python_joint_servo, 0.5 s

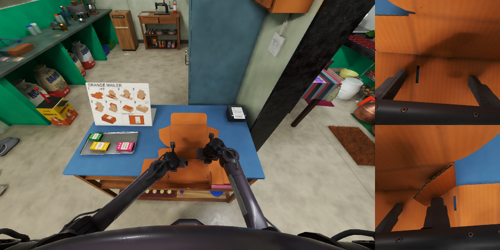R joints 3 0 -9 86 -32 -74 42, 483 -88 846, 19 17 -97, -1 -98 -18, 0. L joints 8 17 -43 87 -9 -66 52, 468 68 817, 35 -1 -94, -2 -100 0, 109. Torso joints 871. Base. Head 0 50. Camera 129 0 1577, 64 0 -77, 0 -100 0
right.servo_j([0.053, -0.007, -0.163, 1.505, -0.553, -1.300, 0.742])
right.gripper.move(0.000)
left.servo_j([0.142, 0.291, -0.742, 1.519, -0.161, -1.153, 0.909])
left.gripper.move(0.109)
torso.move(0.871)
base.move(0.000, 0.000, 0.000)
head.move(-0.001, 0.872)

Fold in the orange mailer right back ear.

right.servo_j([0.152, 0.077, -0.415, 1.395, -0.385, -1.296, 0.807])
right.gripper.move(0.025)
left.servo_j([0.151, 0.292, -0.763, 1.504, -0.151, -1.159, 0.908])
left.gripper.move(0.110)
